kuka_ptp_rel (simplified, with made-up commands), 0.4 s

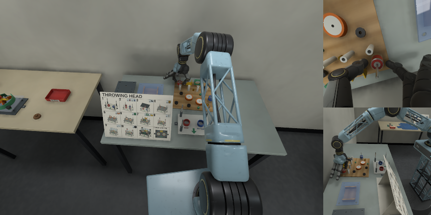R joints 9 63 9 64 -9 54 -55, 916 -64 879, 0 0 -100, 56 83 0, 48, tips 0 -37 176, 30 122 159, 0 34 178, -30 122 159. Torso joints 569. Base. Camera 15 194 1714, 61 -8 -79, -12 -99 0

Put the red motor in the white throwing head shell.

PTP_REL {A1 -0.03, A2 0.42, A3 -0.03, A4 -0.19, A5 -0.03, A6 -0.22, A7 0.01}
GRIP(48.2)
